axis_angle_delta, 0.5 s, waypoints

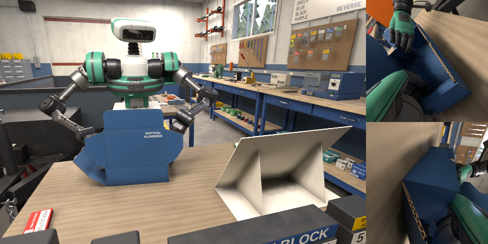R 511 -119 839, 85 3 -53, 2 100 8, 0, tips 18 37 107, 20 51 108, 7 45 62, -11 43 56, -22 42 51. L 504 93 834, 11 6 -99, 6 100 7, 38, tips 16 -22 124, 21 -74 125, 4 -76 125, -12 -73 122, -28 -74 110. Base. Camera 1259 -1 1252, -93 22 -29, 23 97 0

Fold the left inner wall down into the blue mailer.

right position: -0.2 -0.1 -0.7; rotation: -0.19 -0.96 0.19 1.8; gripper: 0.0; thumb: 0.0 1.2 -0.7; index: 0.2 -1.1 -0.9; middle: 0.0 0.0 0.0; ring: 0.0 0.0 0.0; little: 0.0 0.0 0.0
left position: 0.2 0.7 -0.7; rotation: -0.99 -0.08 0.08 1.2; gripper: 1.7; thumb: 0.0 -1.4 -0.3; index: -0.1 0.9 -0.1; middle: 0.0 0.6 -0.1; ring: 0.0 0.4 -0.1; little: 0.0 0.4 0.0
base: 0.0 0.0 0.0
